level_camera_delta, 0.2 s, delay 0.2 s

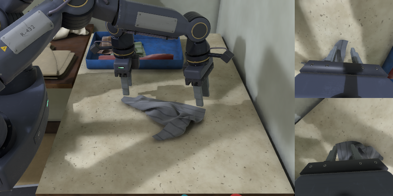R 167 537 741, 19 98 -8, -47 2 -88, 44. L -66 560 830, 4 100 0, 10 0 99, 44. Base. Camera 611, 0 59 81, 100 0 0

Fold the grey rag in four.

R498517517497494500500 L502499500
